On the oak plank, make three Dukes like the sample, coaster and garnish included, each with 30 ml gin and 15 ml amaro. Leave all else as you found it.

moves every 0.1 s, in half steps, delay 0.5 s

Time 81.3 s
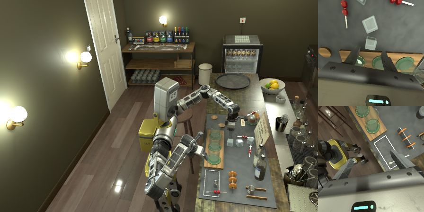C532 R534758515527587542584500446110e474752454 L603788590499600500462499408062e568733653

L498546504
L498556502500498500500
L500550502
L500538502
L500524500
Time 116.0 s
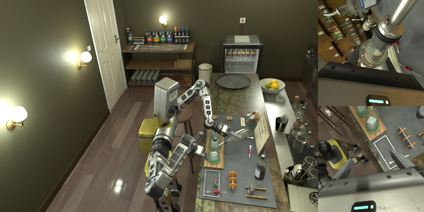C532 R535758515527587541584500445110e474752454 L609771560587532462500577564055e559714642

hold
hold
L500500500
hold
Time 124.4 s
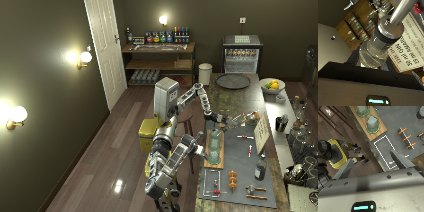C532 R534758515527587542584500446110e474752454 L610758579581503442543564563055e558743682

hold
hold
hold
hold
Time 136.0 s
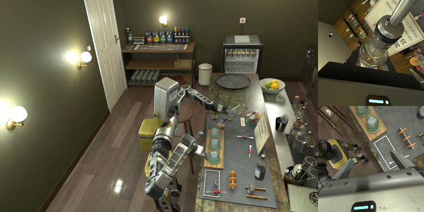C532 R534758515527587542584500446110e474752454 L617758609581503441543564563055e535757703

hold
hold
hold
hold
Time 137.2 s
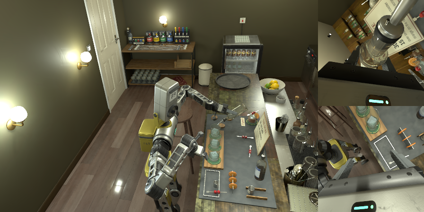C532 R534758515527587542584500446110e474752454 L618759609581507441540566563055e535756703

L506540501497500538500
L502540500497500538500e514474486
L498540502498500536500
L494538499500500536500
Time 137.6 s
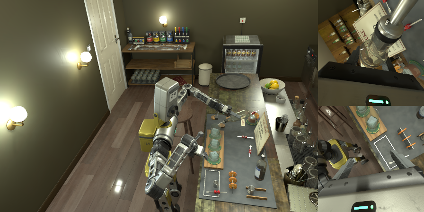C532 R534758515527587542584500446110e474752454 L623769610576528441521575563055e539752700

L492538499500500534500
L494522499499500522500
hold
hold
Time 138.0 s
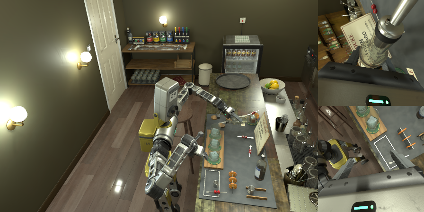C532 R534758515527587542584500446110e474752454 L624778610565547441499579562055e542747697

hold
L492496481491492507500
L486496462484482516500
L482496451480476520500
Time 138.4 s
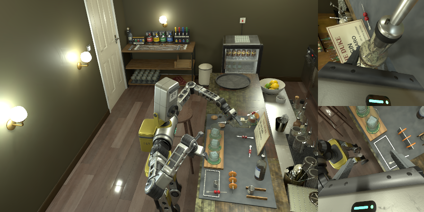C532 R535758515527587542584500446110e474752454 L623786610553560440481577561055e545746695

L482496451480476520500
L481498453479476522500
L484498452479476522500
L486498450479476522500
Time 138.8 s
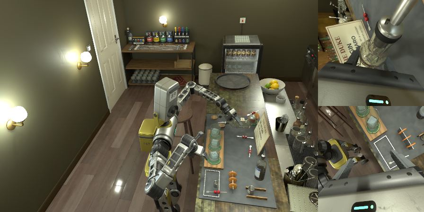C532 R535758515527587542584500446110e474752454 L623785608553560440478578559055e546745694

L488496450479476522500
L490496450479476522500
L492496451479476522500
L494496449480476520500
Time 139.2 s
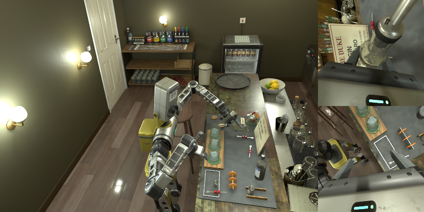C532 R534758515527587542584500446110e474752454 L619785598554560441457580541055e550742690

L498498449480476520500
L502498448479476522500
L504496448477476521500
L506496446479476522500
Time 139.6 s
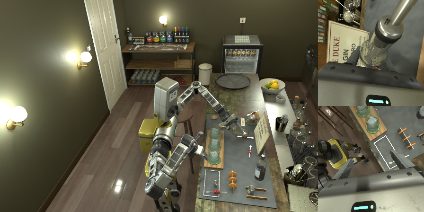C532 R534758515527587542584500446110e474752454 L617785587555560441439576520055e555740684

L510498447479476522500
L515496445480476520500
L521496444480476520500
L525496443480476520500
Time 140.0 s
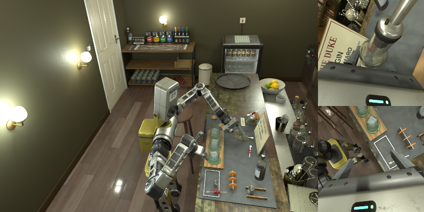C532 R534758515527587542584500446110e474752454 L616784576556559442426567497055e562741675

L527498443479476522500e519504438
L531496441479476522500
L533496440480476520500
L535498440480476520500
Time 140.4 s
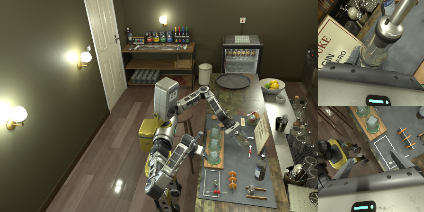C532 R534758515527587542584500446110e474752454 L619784565557559443419552474055e568743665

L535498442480476520500
L535496442480476520500
L533500443482478520500
L528516453484482516500
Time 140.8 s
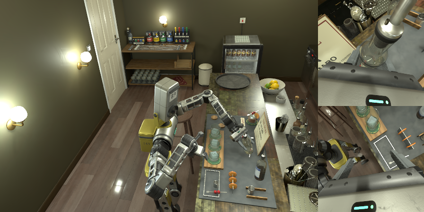C532 R534758515527587542584500446110e474752454 L625784552557560444419533452055e573744651

L520530468489488511500e499520460
L510530485493494505500e501514478
L502522496
L500512502
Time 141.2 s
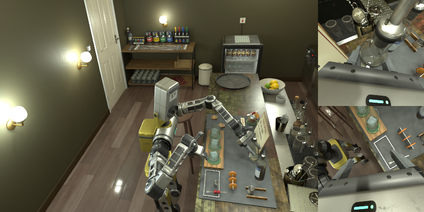C532 R535758515527587542584500446110e474752454 L633784539558561446425512434055e575748636

L500506502
hold
L500502500502500500523
hold
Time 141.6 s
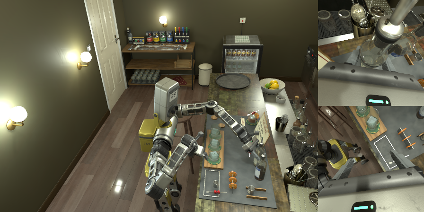C532 R535758515527587542584500446110e474752454 L637789531558561446432499427055e575752627

L498500500
hold
hold
hold
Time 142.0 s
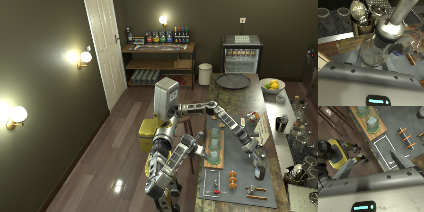C532 R535758515527587542584500446110e474752454 L637791532558561446432499427055e575753627

hold
hold
L486484514
L470466529
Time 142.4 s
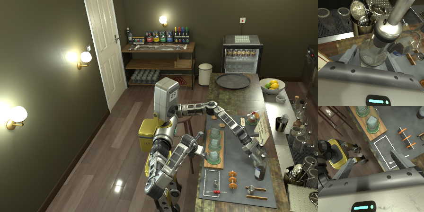C532 R534758515527587542584500446110e474752454 L637791531558562446432500427078e575753626

L459446541
L449436542498498500500
L441438519497494496500e490454537
L432446492495490491500
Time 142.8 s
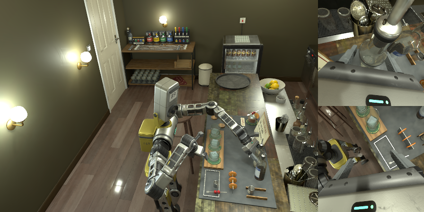C532 R534758515527587542584500446110e474752454 L637791532558562446432500427078e575753626

L423464469493486489500
L423476455490482485500
L451482436486480482500
L487484424484478480500
